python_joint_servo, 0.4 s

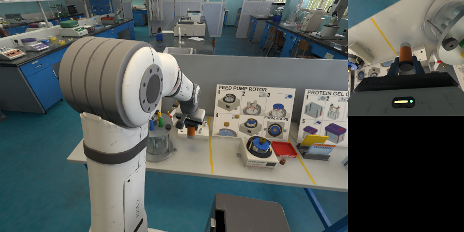R joints 101 10 115 -2 34 3, -44 -499 976, -9 -34 -94, 97 -23 -1, 35. Torso joints 412. Base. Head -80 37. Camera -62 64 1458, 14 -78 -60, -98 -17 0
arm.servo_j([1.769, 0.179, 2.010, -0.033, 0.598, 0.055])
arm.gripper.move(0.035)
torso.move(0.412)
base.move(0.000, 0.000, 0.000)
head.move(-1.397, 0.649)

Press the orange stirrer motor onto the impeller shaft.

arm.servo_j([1.631, 0.094, 1.911, -0.016, 0.782, 0.037])
arm.gripper.move(0.025)
